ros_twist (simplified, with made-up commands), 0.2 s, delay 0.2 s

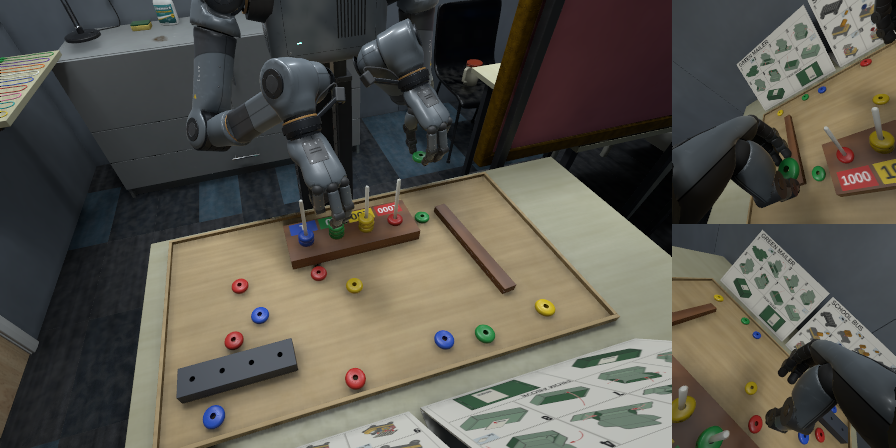R 524 -113 192, -1 0 -100, 98 18 -1, 48, tips 17 15 124, 26 79 125, 6 79 125, -13 40 67. L 407 120 178, 0 2 -100, -94 -33 -1, 29, tips 17 -23 124, 25 -68 125, 6 -67 125, -13 -42 57. Base. Camera 979 -208 631, -68 15 -72, 26 96 -4

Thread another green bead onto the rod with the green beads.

right_twist: {linear: {x: 0.085, y: -0.203, z: -0.075}, angular: {x: 0.00, y: 0.02, z: -0.41}}
right_gripper: {position: 0.048}
right_thumb: {thumb_x: 0.000, thumb_y: 0.000, thumb_z: 0.000}
right_index: {index_x: 0.000, index_y: 0.000, index_z: 0.000}
right_middle: {middle_x: 0.000, middle_y: 0.000, middle_z: 0.000}
right_ring: {ring_x: 0.000, ring_y: 0.000, ring_z: 0.000}
left_twist: {linear: {x: 0.046, y: -0.188, z: 0.028}, angular: {x: 0.01, y: 0.00, z: -0.81}}
left_gripper: {position: 0.014}
left_thumb: {thumb_x: 0.000, thumb_y: 0.000, thumb_z: 0.000}
left_index: {index_x: 0.000, index_y: 0.000, index_z: 0.000}
left_middle: {middle_x: 0.000, middle_y: 0.000, middle_z: 0.000}
left_ring: {ring_x: 0.000, ring_y: 0.000, ring_z: 0.000}
cmd_vel: {linear: {x: 0.000, y: 0.000}, angular: {z: 0.00}}
